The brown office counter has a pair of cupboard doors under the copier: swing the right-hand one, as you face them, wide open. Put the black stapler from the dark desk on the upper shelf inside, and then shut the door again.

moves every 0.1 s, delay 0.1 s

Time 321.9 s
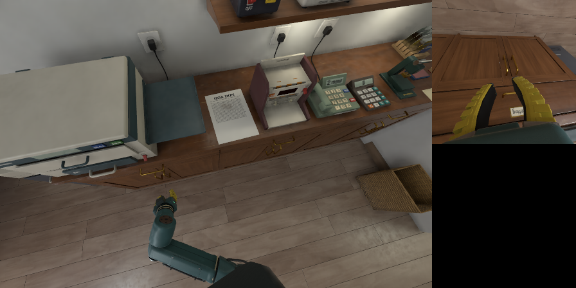C569 R443683258472584546414500449036e524633195

R500520500e500521500
R500521500e500521500
R500521500e500521500
R500520500e500521500
R500520500e500521500
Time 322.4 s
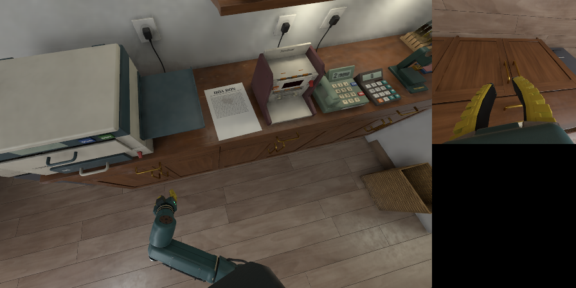C569 R443683258472584546414500449036e524633195

R500520500e500521500
R500518500e500521500
R500512500e500517500
R500506500e500509500
hold
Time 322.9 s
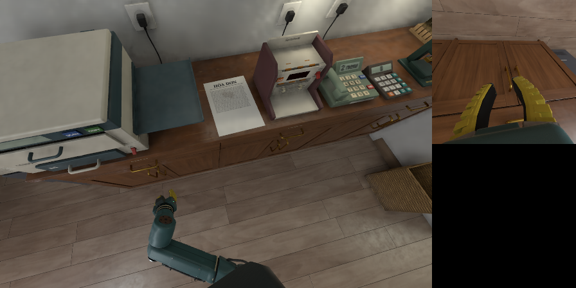C569 R443681258472584546414500449036e524632195

hold
hold
hold
R495504507
R489509516
R482515527
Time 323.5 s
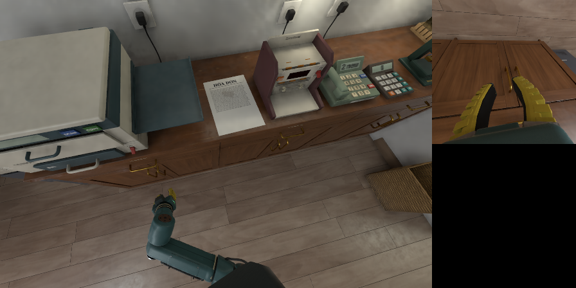C569 R441683261472584546414500449036e521632196

R477521534
R474524539
R473524540
R477526534
R483527526
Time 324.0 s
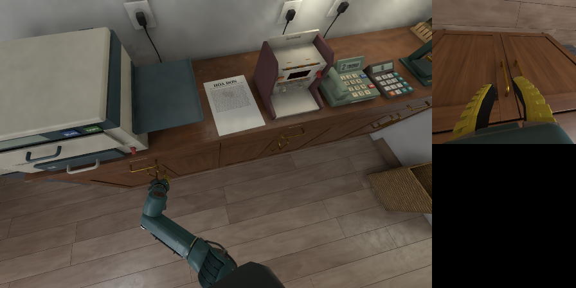C569 R428696281473584546414500449036e499626209

R490525517
R493520511
R495516508
R496513506
R498507503
